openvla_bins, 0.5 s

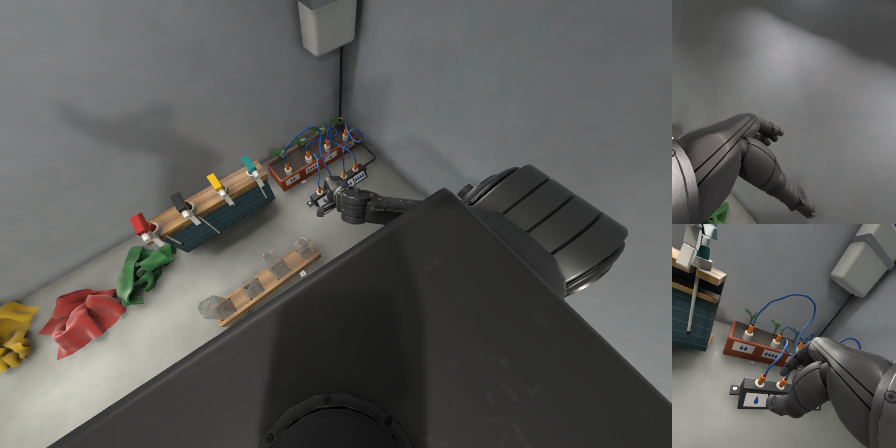R -29 -95 716, -27 22 94, -17 -97 18, 19, tips 12 18 105, 13 61 105, 5 37 62, -9 34 55, -18 33 49. L -447 -62 107, 3 -74 67, 100 6 1, 81, tips 13 10 103, 18 -89 104, 3 -89 105, -11 -90 102, -24 -88 86. Base. Head -34 66. Camera 782, 0 -41 -91

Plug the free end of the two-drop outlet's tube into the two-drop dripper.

130 130 127 128 130 125 58 128 128 128 128 128 128 128 128 128 128 128 128 128 128 128 128 128 128 128 128 128 255 128 128 128 128 128 128 128 128 128 128 128 128 128 128 128 128 128 128 128 128
